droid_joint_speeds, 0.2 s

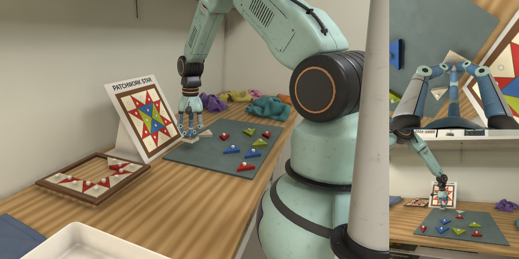R joints 34 42 95 4 39 -31, 438 -306 70, 0 -1 -100, 99 -11 0, 8, tips 0 -12 146, 10 6 146, -10 6 146. Torso joints 308. Base. Camera -2 550 419, 42 -85 -33, -90 -45 1

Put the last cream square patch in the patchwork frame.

[-0.28, -0.36, 0.57, -0.04, -0.18, 0.22, 1.00, 0.000, 0.000, 0.000, 0.000, 0.000, 0.000, 0.000, 0.000, 0.000, 0.000, 0.000, 0.000, 0.00]
